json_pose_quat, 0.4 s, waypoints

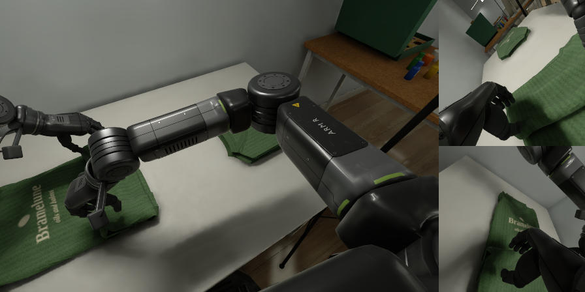R 357 164 73, 2 -4 -100, 21 98 -3, 47, tips 15 15 124, 21 78 125, 4 78 125, -12 78 122, -28 80 109. L 579 196 67, 12 -5 -99, -17 98 -7, 41, tips 15 -19 124, 21 -75 125, 4 -74 125, -13 -75 122, -28 -77 109. Base. Head -20 49. Camera 93 -25 557, 57 -23 -79, -34 -94 2
{"right": {"position": [0.357, 0.164, 0.073], "rotation": [0.013, 0.107, 0.994, -0.019], "gripper": 0.047, "thumb": [0.015, 0.015, 0.124], "index": [0.021, 0.078, 0.125], "middle": [0.004, 0.078, 0.125], "ring": [-0.012, 0.078, 0.122], "little": [-0.028, 0.080, 0.109]}, "left": {"position": [0.579, 0.196, 0.067], "rotation": [0.058, -0.087, 0.994, -0.030], "gripper": 0.041, "thumb": [0.015, -0.019, 0.124], "index": [0.021, -0.075, 0.125], "middle": [0.004, -0.074, 0.125], "ring": [-0.013, -0.075, 0.122], "little": [-0.028, -0.077, 0.109]}, "base": [0.000, 0.000, 0.000], "head": [-0.352, 0.851]}

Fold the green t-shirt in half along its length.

{"right": {"position": [0.345, 0.123, 0.076], "rotation": [0.005, 0.329, 0.944, -0.007], "gripper": 0.048, "ring": [-0.013, 0.078, 0.122], "little": [-0.028, 0.079, 0.109]}, "left": {"position": [0.590, 0.157, 0.069], "rotation": [0.059, -0.086, 0.994, -0.020], "index": [0.021, -0.074, 0.125], "little": [-0.028, -0.078, 0.109]}}
